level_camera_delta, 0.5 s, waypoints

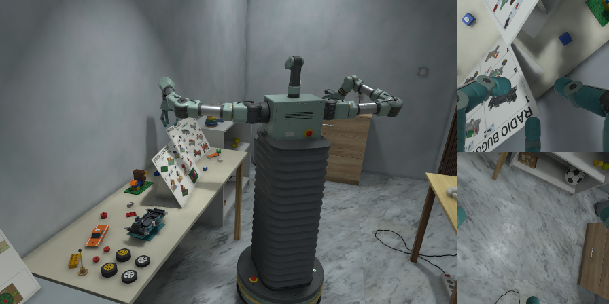R 651 508 2070, -39 81 44, 54 -19 82, 142, tips 0 -82 147, 71 41 147, -71 41 147. L -357 577 1928, 1 100 0, -56 1 -83, 51, tips 0 34 146, 29 -17 146, -29 -16 146. Base. Camera 901, 1 37 93, 100 -2 0

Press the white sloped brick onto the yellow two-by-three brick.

R501500500500500500500m500500500 L643550559500500500501t500500500i500500500m500500500 B500500500
